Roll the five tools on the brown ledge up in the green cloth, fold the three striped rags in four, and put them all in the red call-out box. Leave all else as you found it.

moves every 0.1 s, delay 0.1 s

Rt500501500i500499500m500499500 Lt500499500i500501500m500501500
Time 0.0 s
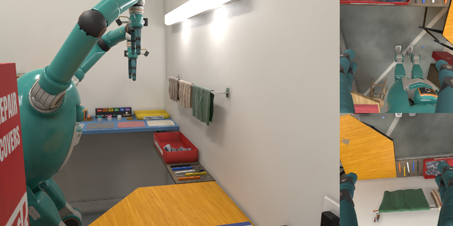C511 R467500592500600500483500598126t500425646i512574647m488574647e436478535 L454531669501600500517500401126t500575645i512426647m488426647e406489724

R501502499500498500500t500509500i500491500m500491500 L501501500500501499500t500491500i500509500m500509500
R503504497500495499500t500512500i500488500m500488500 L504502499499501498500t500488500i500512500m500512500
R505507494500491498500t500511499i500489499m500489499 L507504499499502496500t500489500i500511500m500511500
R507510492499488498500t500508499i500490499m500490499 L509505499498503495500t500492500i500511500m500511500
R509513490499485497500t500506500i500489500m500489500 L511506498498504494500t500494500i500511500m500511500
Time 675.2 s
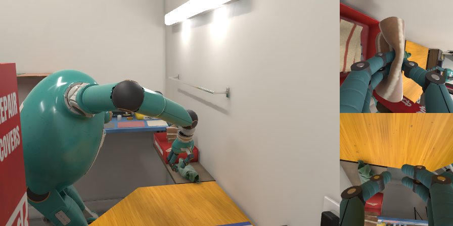C511 R510613562489590541410508458016t500483646i512516646m488516646e470533487 L512599679549561438518424438001t500511647i512493647m488492648e412574738

L510513507504503501500
L507511504504502500500
L504506502
L501502501
hold
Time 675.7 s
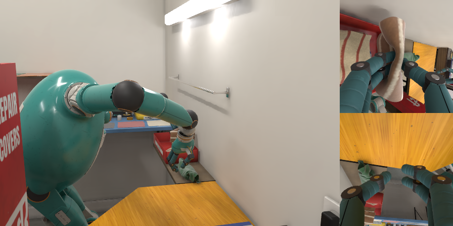C511 R510613562489590541410508458016t500483646i512516646m488516646e470533487 L516604682546566440516428433001t500511647i512493647m488492648e417575735

hold
hold
hold
hold
hold
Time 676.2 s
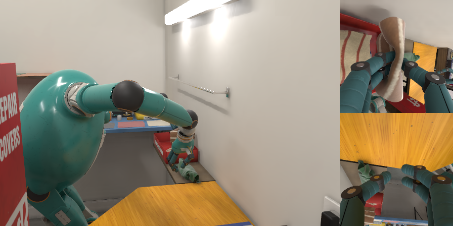C511 R510613562489590541410508458016t500483646i512516646m488516646e470533487 L516604682546566440516428433001t500511647i512493647m488492648e417575735

hold
hold
hold
hold
hold
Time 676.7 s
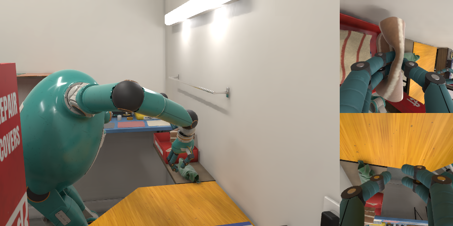C511 R510613562489590541410508458016t500483646i512516646m488516646e470533487 L516604682546566440516428433001t500511647i512493647m488492648e417575735

hold
L500502500
L499504500501500501500
L499505501
L499505501501500500500
L499506501501500500500
L499505500502501501500
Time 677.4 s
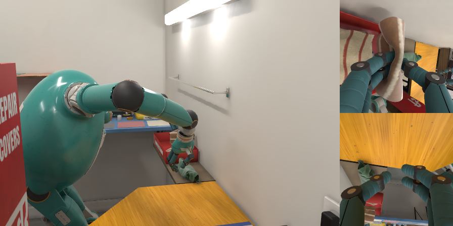C511 R510613562489590541410508458016t500483646i512516646m488516646e470533487 L516606682546567441517429432001t500511647i512493647m488492648e417575735

L499505501
L499505501501500500500
L499506502501499500500
L499505502502500500500
L499505502
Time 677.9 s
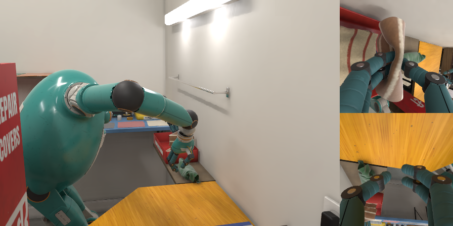C511 R510613562489590541410508458016t500483646i512516646m488516646e470533487 L515609683545568442517430430001t500511647i512493647m488492648e417576735

L499505502502500501500
L499506502
L500505502501500500500
L500505502501500500500
L499504503502500500500
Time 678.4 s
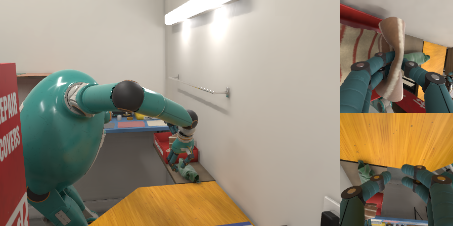C511 R510613562489590541410508458016t500483646i512516646m488516646e470533487 L515612684545570445517432428001t500511647i512493647m488492648e416576735

L499505503
L499505503501500500500
L500504503501500501500
L500504504
L499504504501500500500
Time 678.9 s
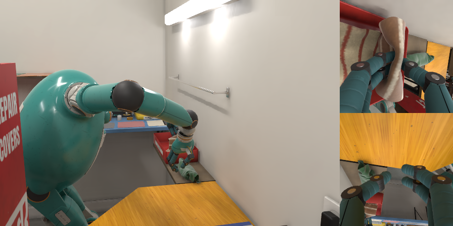C511 R510613562489590541410508458016t500483646i512516646m488516646e470533487 L514615685545572446517434427001t500511647i512493647m488492648e416576735

L499504504
L499504504501500500500
L500504504502500500500
L500504504
L499504504501500500500
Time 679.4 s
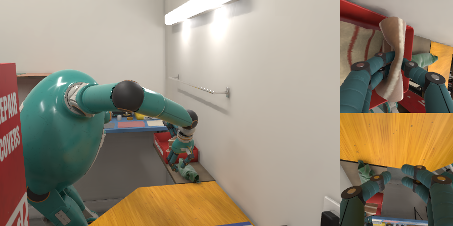C511 R510613562489590541410508458016t500483646i512516646m488516646e470533487 L514617688544573448518436425001t500511647i512493647m488492648e416576735

L499504504501500501500
L499504503
L500504503501500500500
L499504504
L499504504
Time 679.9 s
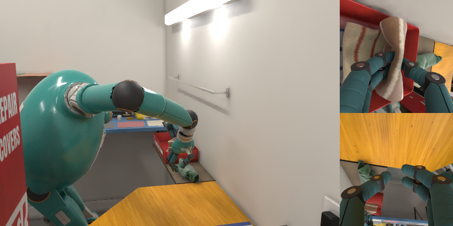C511 R510613562489590541410508458016t500483646i512516646m488516646e470533487 L514620690544574449518437424001t500511647i512493647m488492648e415577735

L499504504
L500504504
L500504504
L499504503
L499504503
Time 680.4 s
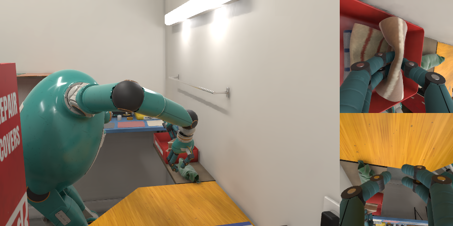C511 R510613562489590541410508458016t500483646i512516646m488516646e470533487 L513622692544574449518438424001t500511647i512493647m488492648e414577735

L499504504
L499504504
L500504504
L500504504
L499504504
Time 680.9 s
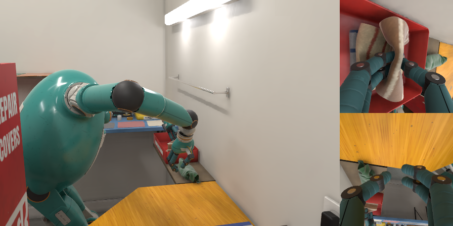C511 R510613562489590541410508458016t500483646i512516646m488516646e470533487 L513624694544574449518437424001t500511647i512493647m488492648e414578735

L499504504
L499504504
L500504504
L500503504
L499503504
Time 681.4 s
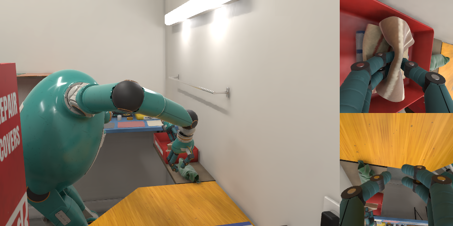C511 R510613562489590541410508458016t500483646i512516646m488516646e470533487 L513626696544574449518438424001t500511647i512493647m488492648e413579735

L499503503
hold
hold
hold
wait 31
L500502500
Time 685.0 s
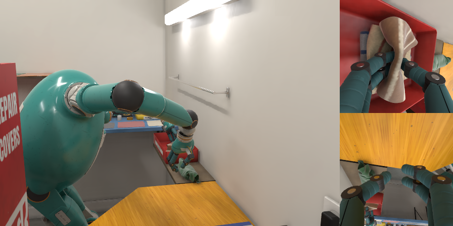C511 R510613562489590541410508458016t500483646i512516646m488516646e470533487 L512627697544574449518438424001t500511647i512493647m488492648e413579735

L500504500
L500505499501499500500
L500504499
hold
hold
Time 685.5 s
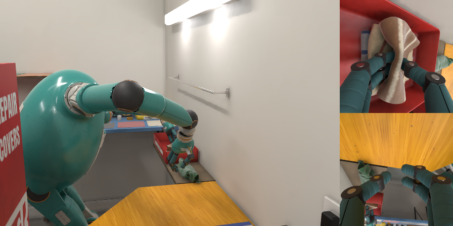C511 R510613562489590541410508458016t500483646i512516646m488516646e470533487 L513629697544575450519438424001t500511647i512493647m488492648e413580735

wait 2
Lt500485492i500510494m500512494
Lt500497497i500499498m500500498
Lt500507499i500491499m500491499
Lt500509499i500489499m500490499
Lt500509500i500490500m500491500
Lt500504500i500495500m500496500
hold
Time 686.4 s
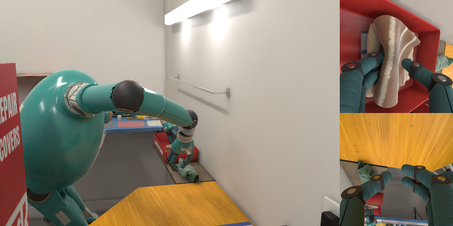C511 R510613562489590541410508458016t500483646i512516646m488516646e470533487 L513629697544575450519438424019t500519645i512483646m488483646e413580735

Li500501500
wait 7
L500500503
L499500506500501499500
L499500509
L498500511
L498499511
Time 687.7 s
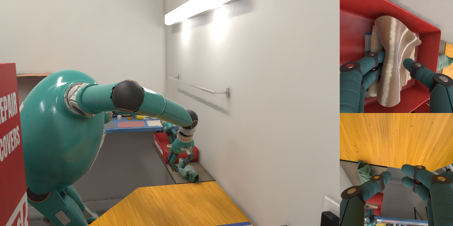C511 R510613562489590541410508458016t500483646i512516646m488516646e470533487 L512629700544574450517438423021t500520645i512482646m488482647e412580735

L498499511
L498498510
L498496508
L498492507501500500500
L497489506502500500500
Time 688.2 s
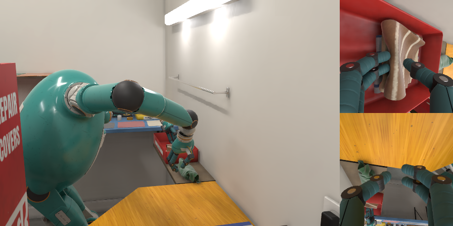C511 R510613562489590541410508458016t500483646i512516646m488516646e470533487 L511628705544574450517438423021t500520645i512482646m488482647e411579736

L497487504502500500500
L498486503
L498486501502500501500
L498487499503500501500
L498488498503500500500
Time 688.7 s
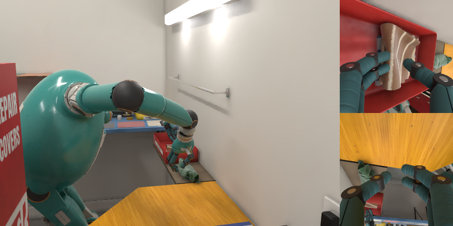C511 R510613562489590541410508458016t500483646i512516646m488516646e470533487 L510621707544576453518441421021t500520645i512482646m488482647e409574738

L498489498502500500500
L498488498502500501500
L498488498503500501500
L499488496503501500500
L499488495502500500500
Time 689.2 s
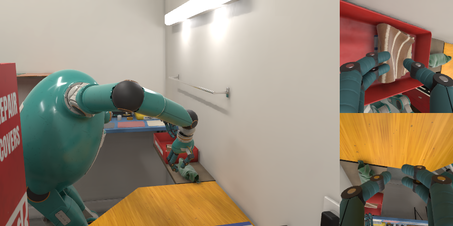C511 R510613562489590541410508458016t500483646i512516646m488516646e470533487 L509614706544579457518445418021t500520645i512482646m488482647e409569740

L499489495502500501500
L499490495502500501500
L499492495
L499494496501500500500
hold
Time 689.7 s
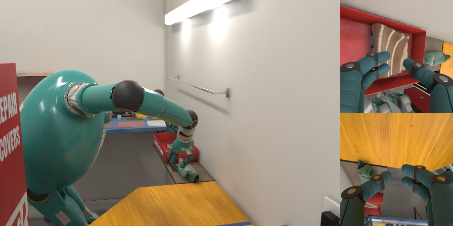C511 R510613562489590541410508458016t500483646i512516646m488516646e470533487 L508609704543581460519448416021t500520645i512482646m488482647e410566741

hold
hold
R501500503499501499500t500491500i500508500m500508500 L501498497500498501500t500509500i500490500m500491500
R502500505t500483500i500517500m500517500 L501497493500495502500t500517500i500482500m500483500
R503501508498502499500t500477500i500523500m500524500 L501496489499492503500t500522500i500477500m500477500
